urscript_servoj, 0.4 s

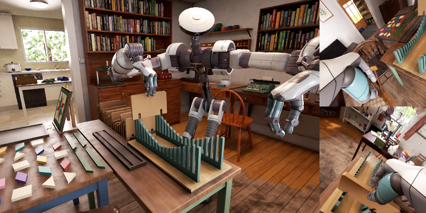R joints 99 40 -60 113 86 -75 -4, 652 -13 296, 0 0 -100, 31 95 0, 8, tips 21 46 154, 30 74 155, 5 74 155. L joints 109 66 -70 63 108 -73 -47, 805 616 280, 0 0 -100, -76 65 0, 17, tips 19 -40 153, 30 -78 155, 6 -78 155. Torso joints 426. Base. Camera 1430 637 487, -77 -58 -26, -59 80 -1
servoj([1.7314, 0.7007, -1.0423, 1.9692, 1.4927, -1.3059, -0.0702]) # right
rq_move(239) # right
set_thumb([0.021, 0.046, 0.154]) # right
set_index([0.030, 0.074, 0.155]) # right
set_middle([0.005, 0.074, 0.155]) # right
servoj([1.8956, 1.1538, -1.2138, 1.0956, 1.8775, -1.2673, -0.8230]) # left
rq_move(218) # left
set_thumb([0.019, -0.040, 0.153]) # left
set_index([0.030, -0.078, 0.155]) # left
set_middle([0.006, -0.078, 0.155]) # left
set_torso([0.426])
set_base([0.000, 0.000, 0.0000])

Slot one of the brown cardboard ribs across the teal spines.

servoj([1.7586, 0.6642, -1.0672, 1.9425, 1.5064, -1.3606, -0.0945]) # right
rq_move(255) # right
set_thumb([0.022, 0.061, 0.150]) # right
set_index([0.030, 0.065, 0.152]) # right
set_middle([0.006, 0.066, 0.151]) # right
servoj([1.8947, 1.1529, -1.2136, 1.0919, 1.8788, -1.2678, -0.8257]) # left
set_base([0.000, 0.000, 0.0001])
